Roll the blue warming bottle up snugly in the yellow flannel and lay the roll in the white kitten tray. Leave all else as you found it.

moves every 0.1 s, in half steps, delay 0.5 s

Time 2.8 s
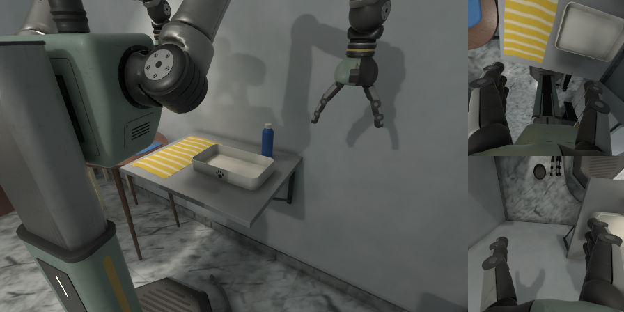C528 R572548387500600500409500542126t500425645i523574647m500574647r477574647e502454419 L441538473500600501590501457126t500576645i523426647m500426647r477426647e362455478

hold
hold
hold
hold
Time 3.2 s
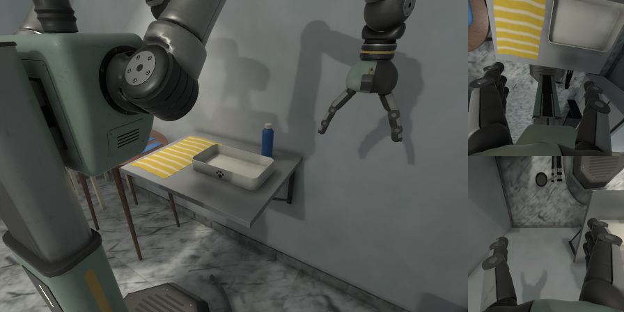C528 R571548373501600499412501547126t500425645i523574647m500574647r477574647e503454404 L445539468500600500588500452126t500576645i523426647m500426647r477426647e369455475

hold
hold
hold
L515514505505506493500t500497500i500503500m500503500r500503500
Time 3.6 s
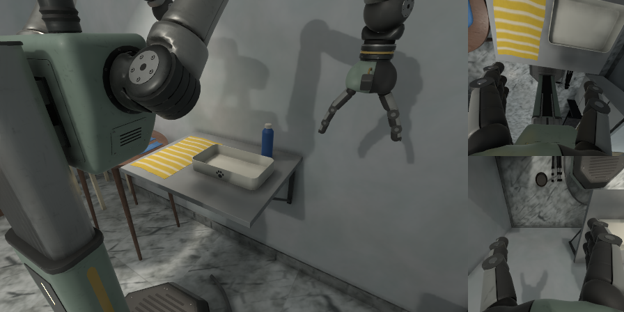C528 R571548373500600499412501547126t500425645i523574647m500574647r477574647e503454404 L446539467500600500588500452126t500576645i523426647m500426647r477426647e369455475

L533534514512512486500t500493500i500507500m500507500r500507500
L554554524518518476500t500490500i500509500m500509500r500509500
L572568535523524469500t500489500i500510500m500510500r500510500
L579576538526528466500t500498501i500501500m500501500r500501500
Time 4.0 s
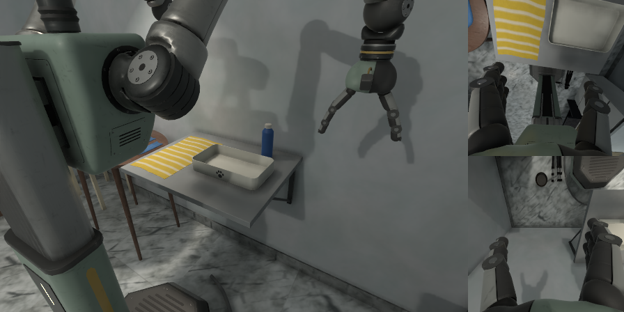C528 R571548373500600499412501547126t500425645i523574647m500574647r477574647e503454404 L445539468500600500588500452126t500576645i523426647m500426647r477426647e369455475

L579580540526528466500t500488502i500505501m500505501r500505501
L580580538526528465500t500502500i500502500m500502500r500502500e531552537
L581580540526528465500t500499499i500504500m500504500r500504500
L579578540528528464500t500500498i500501499m500501499r500501499
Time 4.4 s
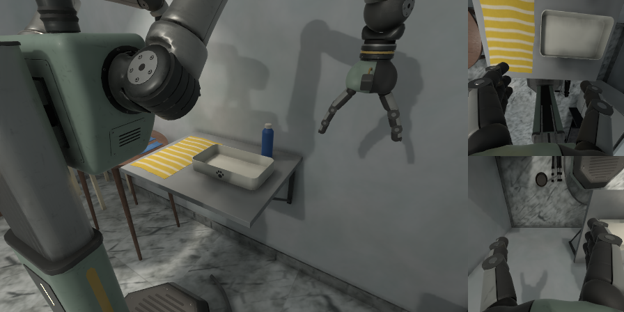C528 R571548373500600499412501547126t500425645i523574647m500574647r477574647e503454404 L458550473516598510580493440112t500566645i523436647m500436647r477436647e373460480

L579582540527528462500t500490501i500504501m500504501r500504501
L581582540525528463500t500501499i500500499m500500499r500500499
L581580542526528465500t500499500i500501500m500501500r500501500e521604537
L582582543526528465500t500503498i500498499m500498499r500498499e524610530
